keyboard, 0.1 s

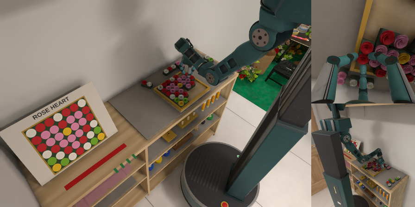R 203 912 1040, 0 100 0, -88 0 -48, 31, tips 0 -24 153, 20 12 153, -20 12 152. Base. Camera 1731, 0 76 65, 100 0 0

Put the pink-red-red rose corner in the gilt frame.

> r5 z3 thumb 0 -1 -1 index 1 0 -1
